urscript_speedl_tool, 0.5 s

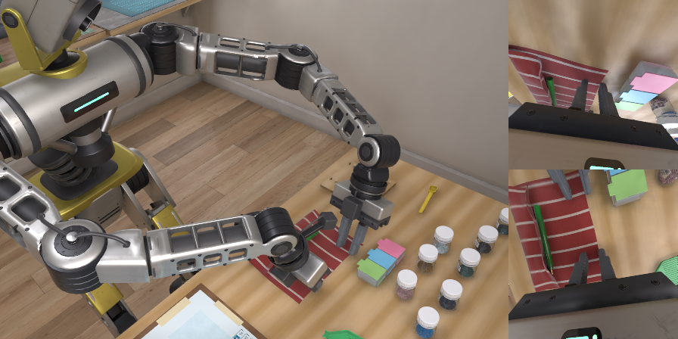R 44 712 536, 28 93 25, 68 0 -74, 21. L 129 711 617, -27 93 -26, 68 0 -73, 21. Base. Camera 727, -6 63 78, 100 9 0

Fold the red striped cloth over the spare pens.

speedl(in_tool([0.001, -0.001, 0.000, 0.00, 0.00, 0.00]), a=5) # right
rq_move(219) # right
speedl(in_tool([-0.001, -0.002, 0.002, -0.01, 0.00, 0.00]), a=5) # left
rq_move(219) # left
set_base([0.000, 0.000, 0.000])
